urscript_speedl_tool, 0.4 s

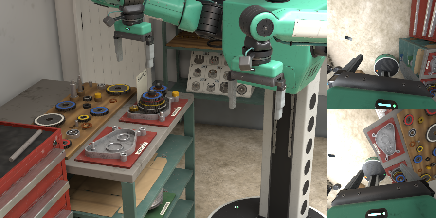R -107 540 1614, 0 100 0, -81 0 58, 110. L 203 530 1197, 0 100 0, -81 0 58, 110. Base. Camera 836, -1 40 92, 100 3 0

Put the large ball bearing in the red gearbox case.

speedl(in_tool([0.021, 0.020, 0.016, 0.02, 0.00, 0.33]), a=5) # right
rq_move(0) # right
speedl(in_tool([0.000, 0.000, 0.000, 0.00, 0.00, 0.00]), a=5) # left
rq_move(0) # left
set_base([0.000, 0.000, 0.000])
